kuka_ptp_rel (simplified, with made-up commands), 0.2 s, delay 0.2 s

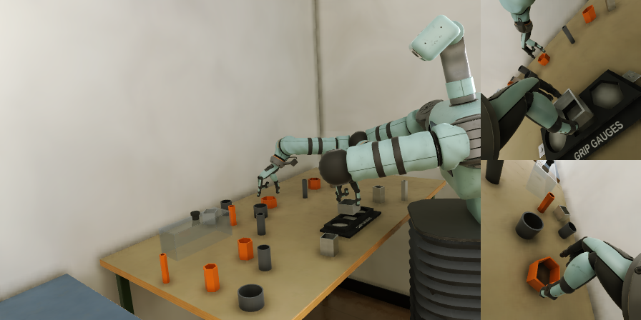R joints 66 46 -36 59 89 -68 4, 698 -269 59, 0 1 -100, 87 49 0, 47, tips 13 -2 104, 13 78 107, 5 37 63. L joints 91 18 -81 112 74 -99 123, 383 -124 73, -8 -4 -100, -91 41 6, 35, tips 13 -7 104, 13 -70 106, 5 -38 53. Torso joints 177. Base. Camera 342 1154 507, 30 -93 -20, -95 -29 -8

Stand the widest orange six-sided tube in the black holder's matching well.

R: GRIP(47.2)
L: PTP_REL {A1 -0.11, A2 0.11, A3 -0.12, A4 0.22, A5 -0.13, A6 -0.03, A7 0.14}
L: GRIP(19.3)
